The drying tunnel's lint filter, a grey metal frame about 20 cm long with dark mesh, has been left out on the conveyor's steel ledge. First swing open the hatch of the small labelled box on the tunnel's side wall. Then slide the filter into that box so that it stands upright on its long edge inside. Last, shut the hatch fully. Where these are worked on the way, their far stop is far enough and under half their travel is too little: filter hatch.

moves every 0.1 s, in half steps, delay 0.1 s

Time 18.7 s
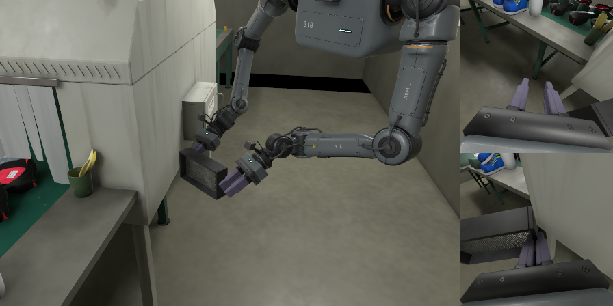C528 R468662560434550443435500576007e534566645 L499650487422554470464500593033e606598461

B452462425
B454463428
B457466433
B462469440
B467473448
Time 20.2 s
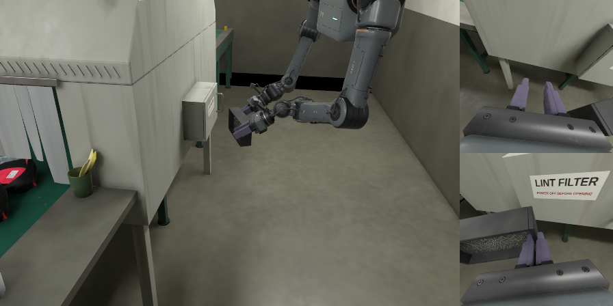C528 R513662661416550478475500597007e603566707 L508650583416554508509500600033e593598509

B510441455
B510437452
B510435451
B510435451
B510437452
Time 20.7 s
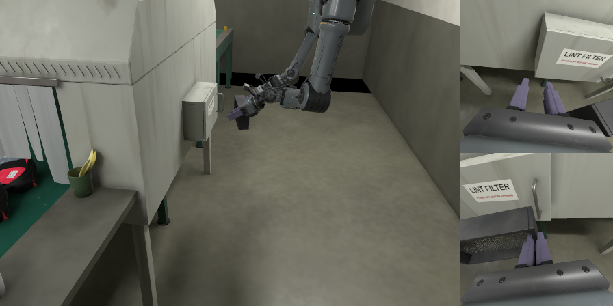C528 R523662715413550495494500600007e623566745 L504650638419554523528500596033e571598554

B510441455
B509447459
B508454464
B507463471
B505472479
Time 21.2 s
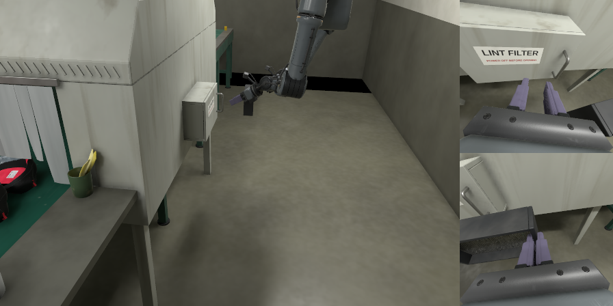C528 R538662753414550507508500600007e638566765 L508650681424554535541500591033e563598583

B503483487
B501493495
hold
hold
hold
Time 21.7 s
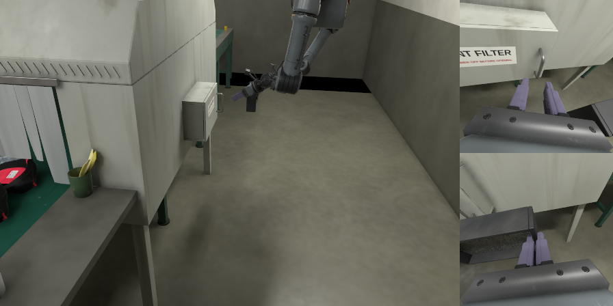C528 R544662764414550511513500599007e644566772 L510650693425554538545500589033e561598593

hold
hold
hold
L489508509
L477516520
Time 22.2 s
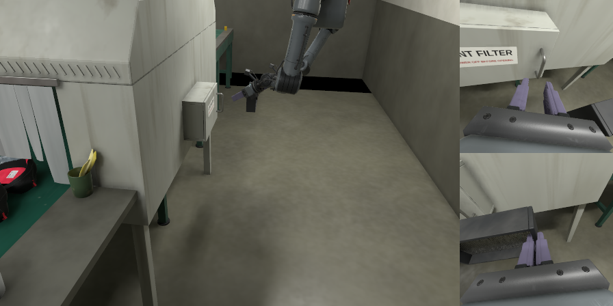C528 R544662764414550511513500599007e644566772 L510650693425554538545500589033e561598593

L466522529500502500500
L461526532
L456528532
L457528537500502500500
L459528531
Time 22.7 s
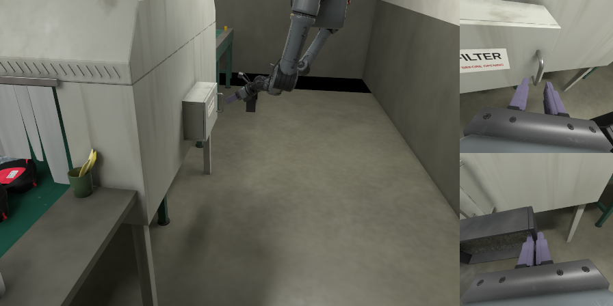C528 R544662764414550511513500599007e644566772 L501657700425554539546500589033e558597601

L466526523
L474518515
L482512509
L488508505
L495504503
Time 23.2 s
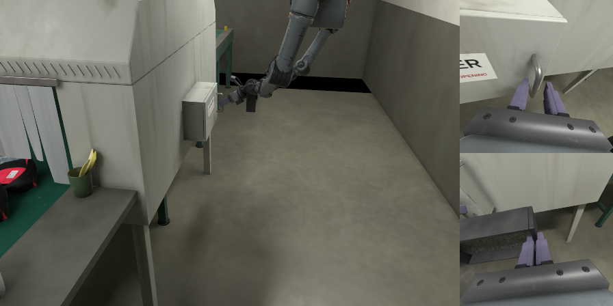C528 R544662764414550511513500599007e644566772 L492662706426554539547500588033e555595610

hold
L500500500
L500500500501500498468
hold
hold
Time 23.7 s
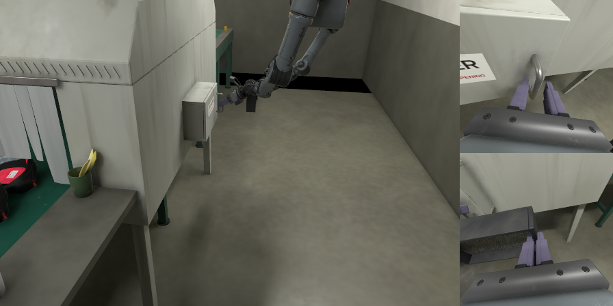C528 R544662764414550511513500599007e644566772 L492663706426555539547500588033e554595610

hold
hold
hold
L501500504
hold
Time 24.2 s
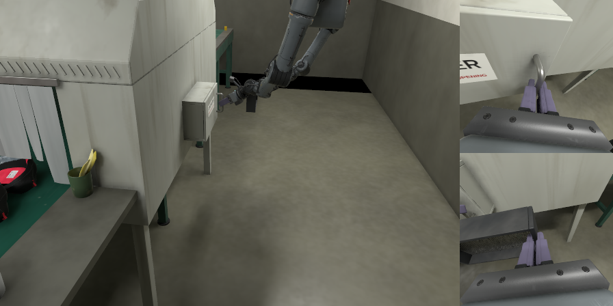C528 R543662764414550511513500599007e644566772 L492663706426555539547500588010e554595610

hold
hold
L518500497500504500500
L539500489500508500500
L563500478500512500500
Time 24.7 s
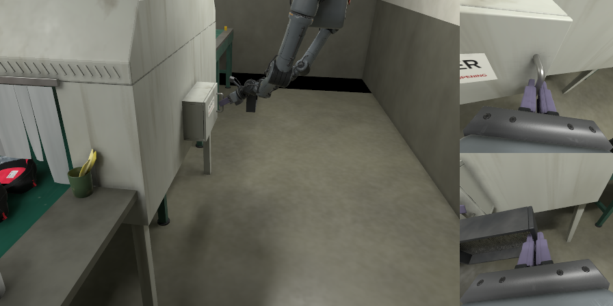C528 R543662764414550511513500599007e644566772 L492663706426555540547500588010e554595609

L580500471498514499500
L579500462498516499500
L581500454498518499500
L585500443499518497500
L583500434499518497500
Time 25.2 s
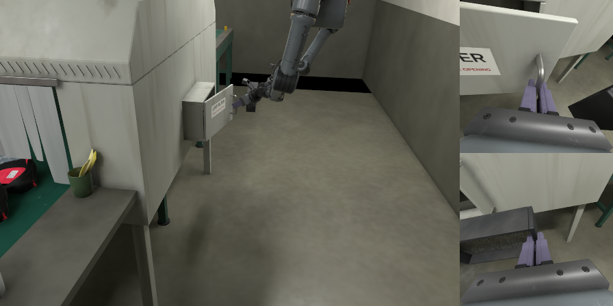C528 R544662764414550511513500599007e644566772 L515663695434556551562500579010e559597587

L575500427499518497500
L568500423499518497500
L562500417499518497500
R497500495 L555500410499518497500
R491500482 L548500406499518497500
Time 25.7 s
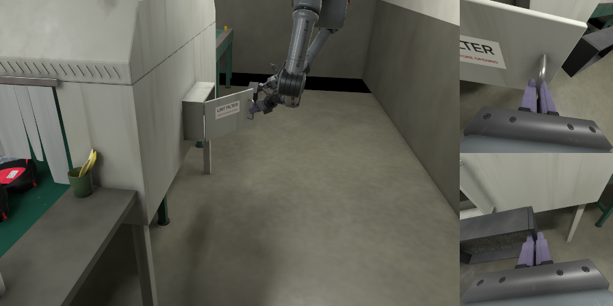C528 R544662764414550511513500599007e644566772 L534663677445557561574500567010e560592567

R484498464 L540500404498518499500
R475498444 L532500399499518497500
R469498432 L524500396499518497500
R462498419 L514500395499518497500
R457498409 L506500395499518497500
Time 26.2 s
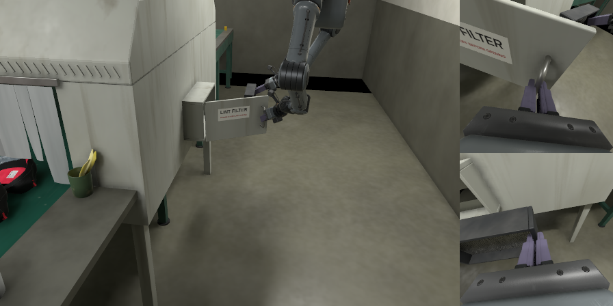C528 R539662753414550511513500599007e643571768 L545663650458558569586500552010e556578544

R457498403 L495500394499516497500
R456498400 L489500394496516499500
R456498400 L478500397497518497500
R455498402497502501500 L471500399499518497500
R453498404 L463500403499516497500
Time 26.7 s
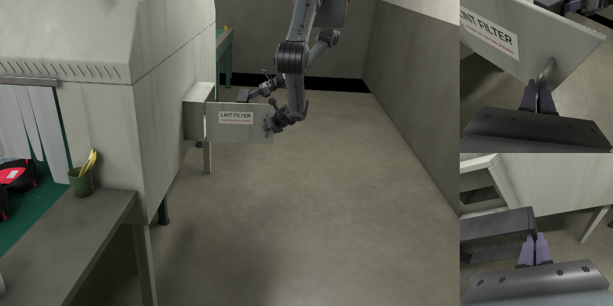C528 R527661727414550511513500599007e638584753 L545663622472560575594501535010e551560529

R449498407 L458500407497516497500
R441500415 L454500419497516497500
R431500424 L456500432499512497500
R427500444 L463500451499508497500
R433502460 L470500468498506499500
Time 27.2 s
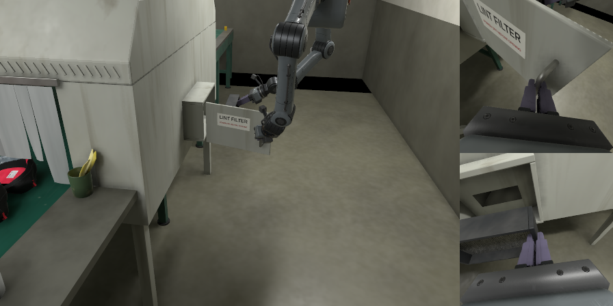C528 R510662701414550512514500599007e623596732 L535663597485561578598501518010e546545523

R447502475 L481500481
R462502486 L486500491499500497500
R479500493
R489498496500500500500
R494500500
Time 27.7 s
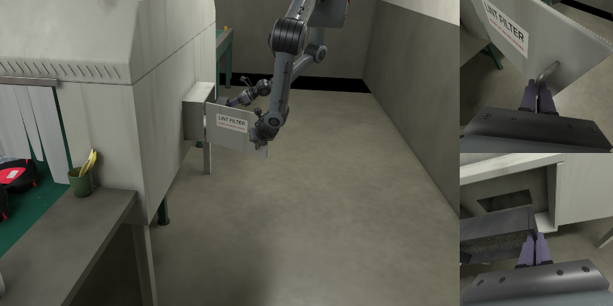C528 R499662696414550512514500599007e615598727 L532663593488561578599501515010e546544522

R497500501
hold
hold
R482500503
R465502506e464500508
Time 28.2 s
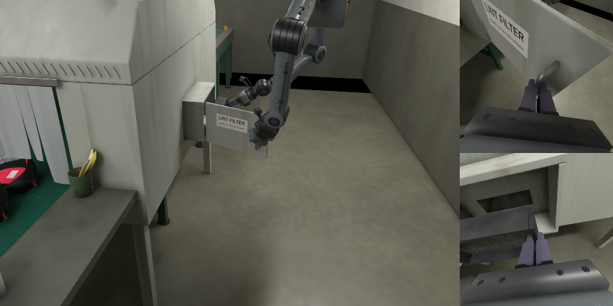C528 R499662696414550512514500599007e615598727 L532663593488561578599501515010e546544522

R450500507e451500508
R443500509
R437502508
R432502510
R434504511
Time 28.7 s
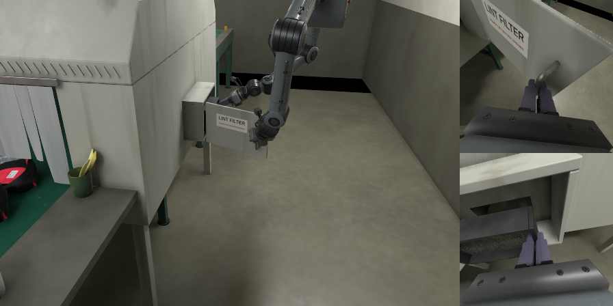C528 R486663697414550512514500599007e603598726 L532663593488561578599501515010e546544522

R445508508
R465514504
R484518503
R494514500
R497506501
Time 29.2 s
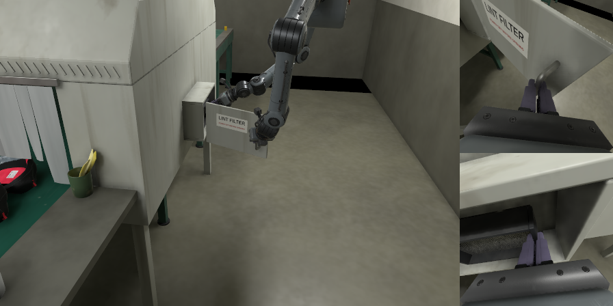C528 R474667699414550512514500599007e592596722 L532663593488561578599501515010e546544522

R497502501
hold
hold
hold
hold
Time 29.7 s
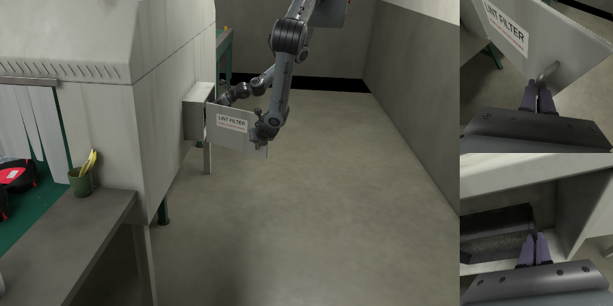C528 R473668699414550512514500599007e591596722 L532663593488561578599501515010e546544522

R499500502500500500521
hold
hold
hold
hold
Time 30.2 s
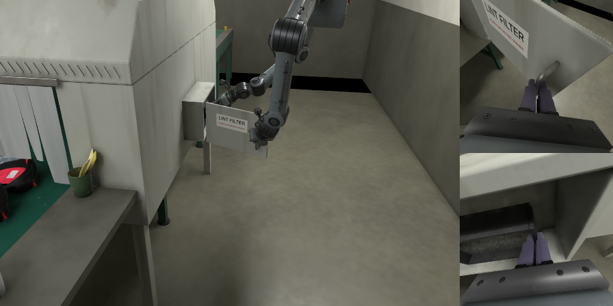C528 R473668699414550512514500599008e591596722 L532663593488561578599501515010e546544522

hold
R500498500
R516498497
R535496494
R552494493
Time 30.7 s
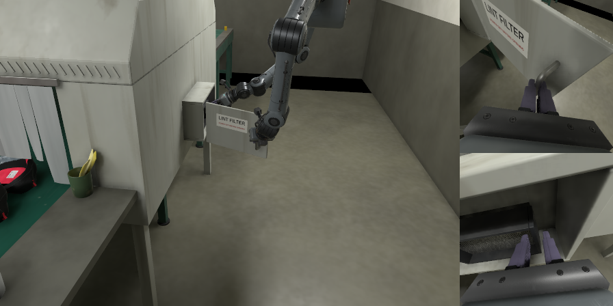C528 R475667699414550512514500599028e593596722 L532663593488561578599501515010e546544522

R563490494
R573486500
R579480504
R575478507e569496526
R565480508
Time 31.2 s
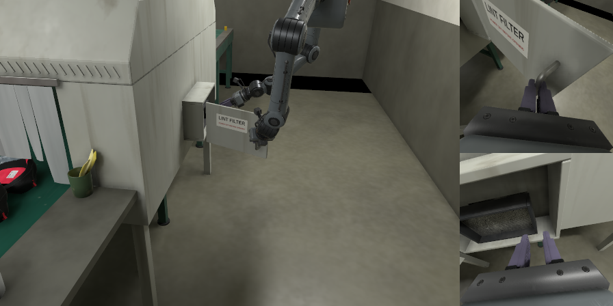C528 R493664698414550512514500599028e609597729 L532663593487561578599501515010e546544522

R548484507
R534488506
R518492503
R508496502
hold
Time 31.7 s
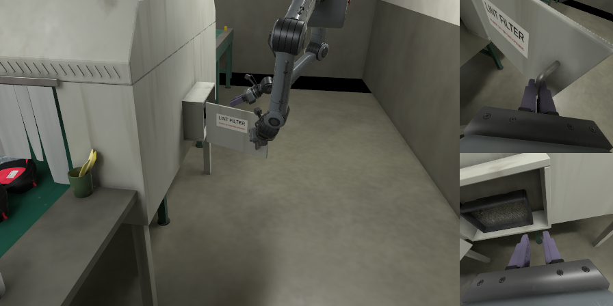C528 R506660700414550512514500599028e620596734 L532663593487561578599501516010e546544522

hold
hold
hold
R497498501
R496498501
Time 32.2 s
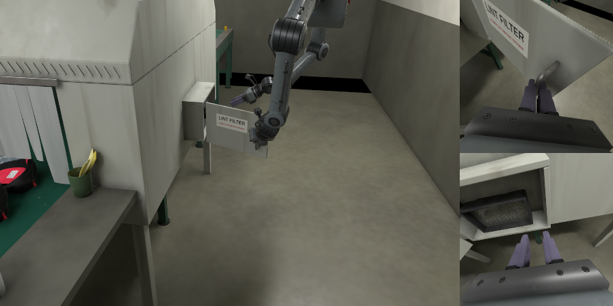C528 R506660700414550512514500599028e620596734 L532663593487561578599501515010e546544522

hold
hold
hold
R510498516 L505500518501496498500
R519496533 L516500534501492498500
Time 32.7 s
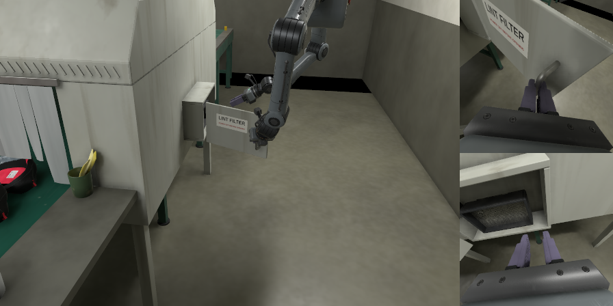C528 R506660699414550512514500599028e620596734 L532663593487561578599501515010e546544522

R532494552 L529500555501488498500
R537490562 L533500569503488499500
R544490572 L535500584504486499500
R548490580 L534500594504482499500e507552525
R552488583 L527500603504482499500
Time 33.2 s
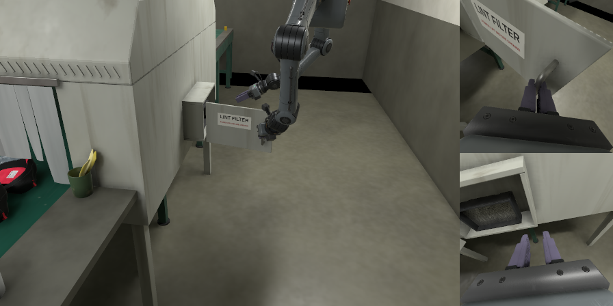C528 R515658713414550512514500599028e628590746 L541663607479562576596501527010e549550524

R550488583 L521500607504482499500
R544490572 L511500606504480499500
R535490563 L502500607504480499500
R527494546 L494500607504482501500
R518496531 L486500605506482502500
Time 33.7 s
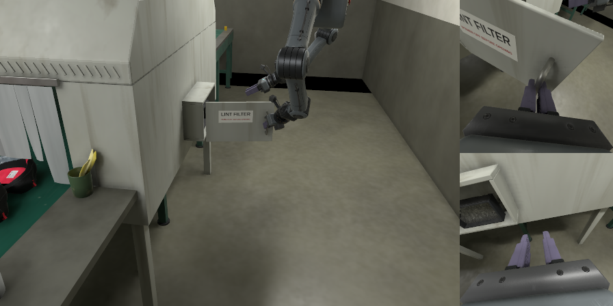C528 R528655734414550512514500599028e638578762 L547663635464560571589501545010e553569535

R509496518 L477500602504482501500
R503498509 L470500602504482501500
R499500504 L461500599504482501500
L453502596504480501500
L446502592502480501500
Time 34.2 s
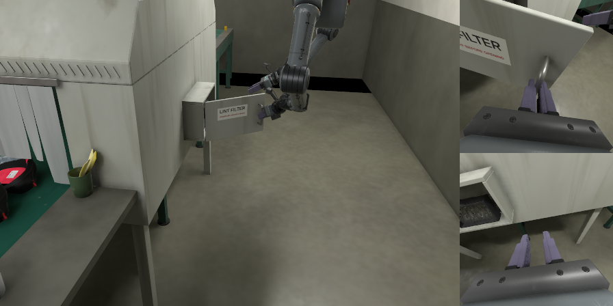C528 R531655739414550512514500599028e639575766 L541663664451558565580500560010e559586555

L439502588502482501500
L433502582502482501500
L428502576501482503500
L422502570503482503500
L415502564501482503500
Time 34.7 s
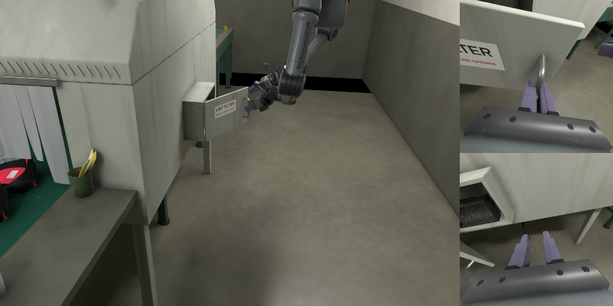C528 R531655739414550512514500599028e639575765 L522663690437556554565500576010e561597584

L413502557502480501500
L414502547501482503500
L422502536501486503500
L430502529500488500500
L443502520500490500500
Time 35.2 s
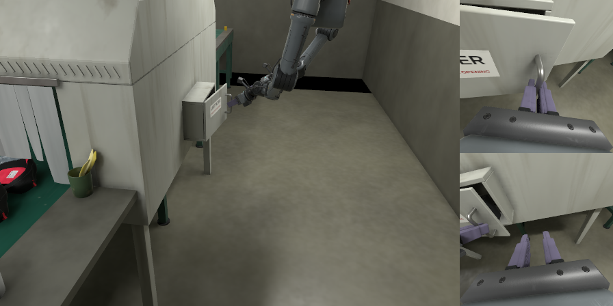C528 R531655739414550512514500599028e639575765 L501663703429555544552500585010e557597602

L456502514499492502500
L470502509499494502500
L470502508500494500500
L472502508500494500500
L477502506
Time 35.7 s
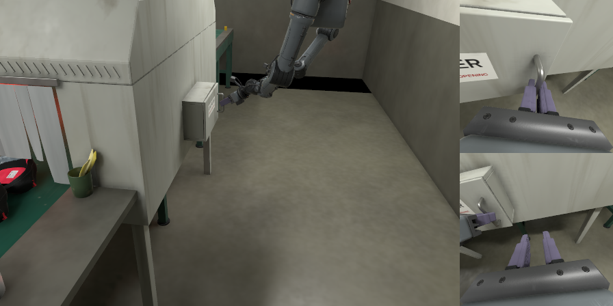C528 R532655738414550512514500599028e639575765 L492663705426555538546500589010e555595610

L482502505
hold
hold
hold
hold
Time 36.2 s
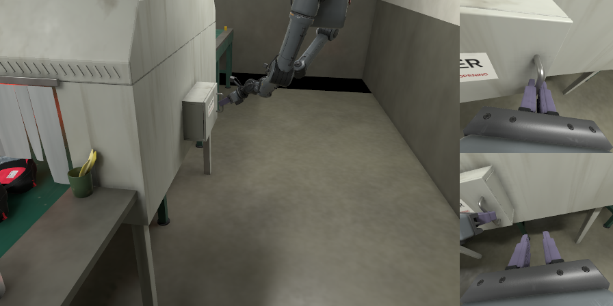C528 R532655738414550512514500599028e639575765 L492663706425555537544500590010e555595611

R494498505
R492496506
hold
hold
hold
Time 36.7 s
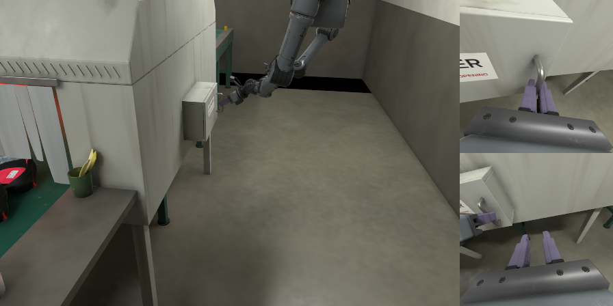C528 R531655738414550512514500599028e639575766 L492663706425555537544500590010e555595611

L486498504499500502520
L489496501
hold
L492494500
L504486495
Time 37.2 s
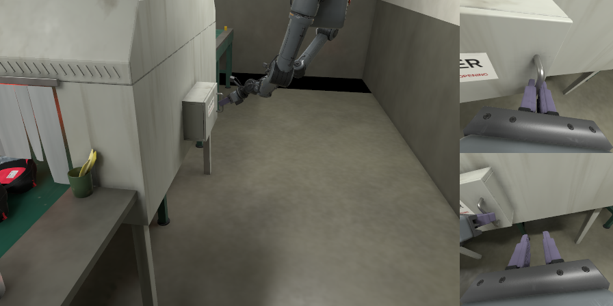C528 R531655739414550512514500599028e639575766 L492663706425555537544500590010e555595611

L519474487500500500540
L541458477500500500540
L558464468498500499536
L556462474
L551464478
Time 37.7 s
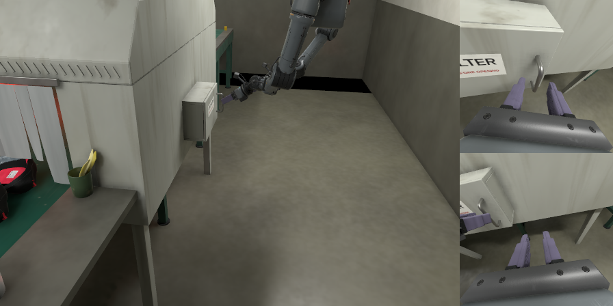C528 R531655738414550512514500599028e639575766 L499656701425555537544500590053e557597603

L540470479
L530478484
L517488493
L507494498
L503498499
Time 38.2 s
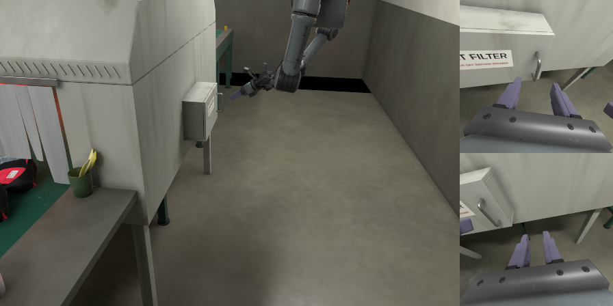C528 R531655739414550512514500599028e639575766 L509649697425555537544500590060e561597597

hold
hold
hold
hold
hold
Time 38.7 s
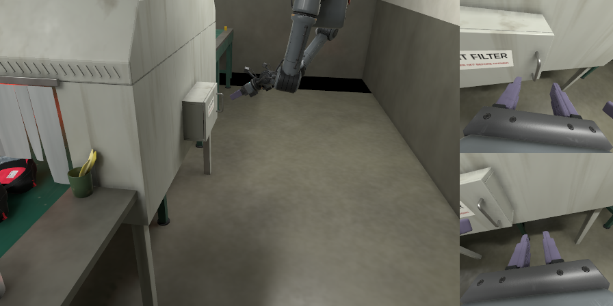C528 R531655739414550512514500599028e639575766 L509649696425555537544500590060e561597597

hold
hold
hold
hold
hold
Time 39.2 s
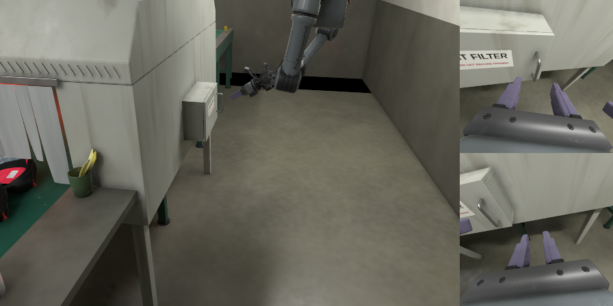C528 R531655739414550512514500599028e639575766 L509649696425555537544500590060e561597597

hold
hold
hold
hold
hold
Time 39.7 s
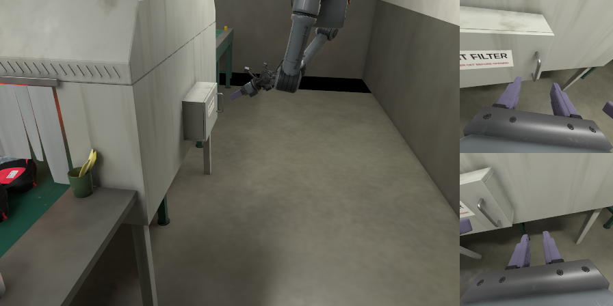C528 R531655739414550512514500599028e639575766 L509649696425555537544500590060e561597597

done
